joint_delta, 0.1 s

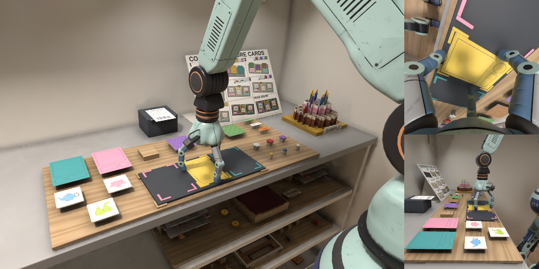R joints 7 34 113 2 26 7, 432 -53 36, 0 0 -100, 96 -27 0, 104, tips 0 -59 147, 52 31 147, -51 30 147. Torso joints 280. Base. Camera -17 427 460, 63 -65 -44, -71 -70 2

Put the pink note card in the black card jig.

R498474500497526504499i498499500m500500500
